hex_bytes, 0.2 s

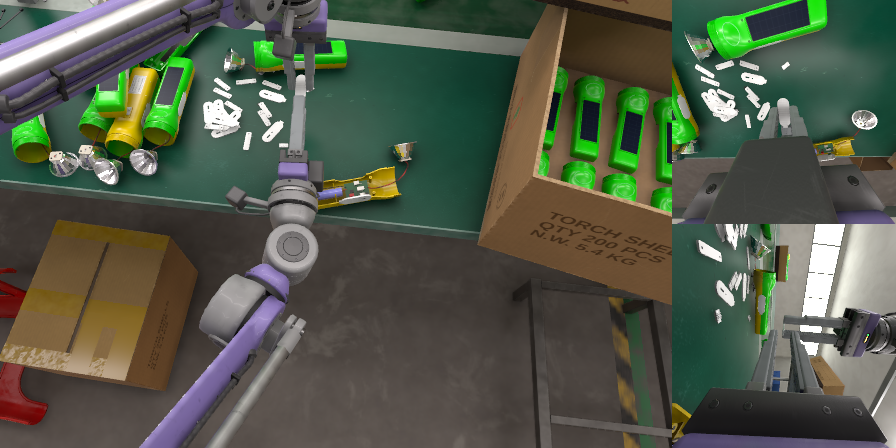R -44 596 454, 3 0 100, 0 -100 0, 18. L -43 586 501, 0 100 0, 100 0 -3, 16. Camera 677, 2 91 40, 100 -2 0

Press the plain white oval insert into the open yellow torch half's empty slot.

8027F48837E47E47F8C56800800800800800800ECA
